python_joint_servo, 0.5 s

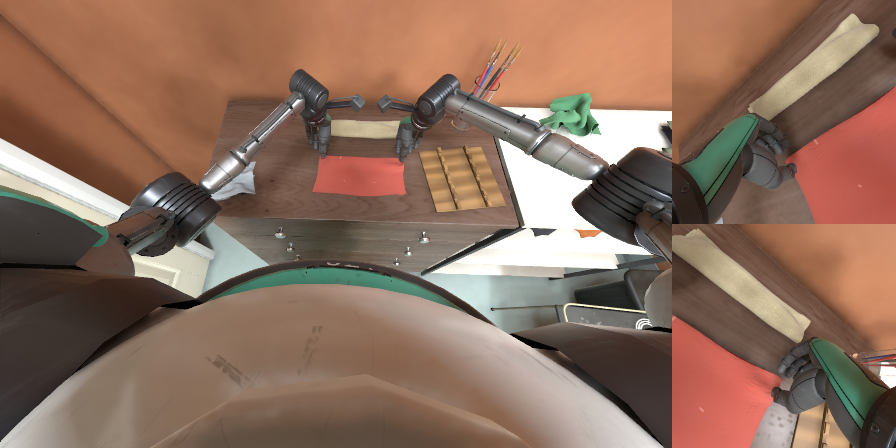R joints 60 33 -77 77 51 -65 46, 534 -139 185, -31 -1 -95, 95 3 -31, 22, tips 15 28 124, 21 65 125, 4 65 125, -13 66 121, -27 68 109. L joints 38 15 -41 76 22 -81 36, 524 89 185, -32 -1 -95, -95 -3 32, 23, tips 15 -28 124, 21 -65 125, 4 -66 125, -12 -66 122, -27 -68 109. Torso joints 355. Base. Head 6 66. Camera 73 6 719, 38 4 -92, 10 -99 0
right.servo_j([1.042, 0.573, -1.343, 1.343, 0.890, -1.142, 0.803])
right.gripper.move(0.022)
right.move_thumb(0.015, 0.028, 0.124)
right.move_index(0.021, 0.065, 0.125)
right.move_middle(0.004, 0.065, 0.125)
right.move_ring(-0.013, 0.066, 0.121)
right.move_little(-0.027, 0.068, 0.109)
left.servo_j([0.660, 0.257, -0.724, 1.333, 0.389, -1.420, 0.635])
left.gripper.move(0.023)
left.move_thumb(0.015, -0.028, 0.124)
left.move_index(0.021, -0.065, 0.125)
left.move_middle(0.004, -0.066, 0.125)
left.move_ring(-0.012, -0.066, 0.122)
left.move_little(-0.027, -0.068, 0.109)
torso.move(0.355)
base.move(0.000, 0.000, 0.000)
head.move(0.100, 1.149)

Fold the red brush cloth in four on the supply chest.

right.servo_j([1.027, 0.669, -1.336, 1.520, 0.772, -1.112, 0.906])
right.gripper.move(0.023)
right.move_ring(-0.013, 0.065, 0.121)
left.servo_j([0.598, 0.323, -0.725, 1.511, 0.317, -1.403, 0.697])
left.move_thumb(0.015, -0.029, 0.124)
left.move_ring(-0.013, -0.066, 0.122)
left.move_little(-0.028, -0.067, 0.109)
